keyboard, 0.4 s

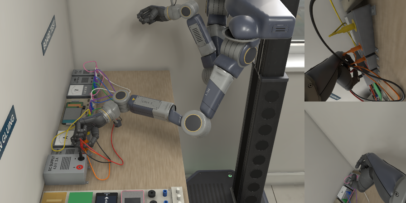R -59 668 1662, -88 42 -22, -24 0 97, 10, tips 18 29 107, 18 65 108, 7 43 74, -10 40 66, -21 39 59. L -247 927 1104, -15 36 -92, 98 -4 -17, 0, tips 18 -37 106, 19 -57 108, 7 -45 63, -10 -43 56, -22 -42 51. Base. Camera 999, 0 55 84, 100 -1 0

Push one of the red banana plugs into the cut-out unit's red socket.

L> r2 w1 thumb -1 7 4 index -1 -6 5
